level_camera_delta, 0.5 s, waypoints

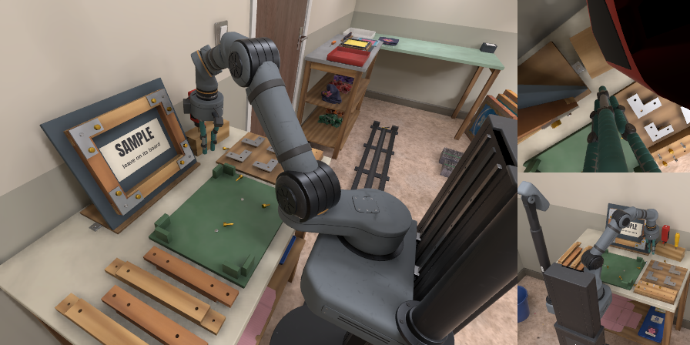R -146 533 804, -6 99 8, 30 -6 95, 22. Base. Camera 582, 4 62 79, 100 -7 0

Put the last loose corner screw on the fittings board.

R495521502503504505500 B500500500
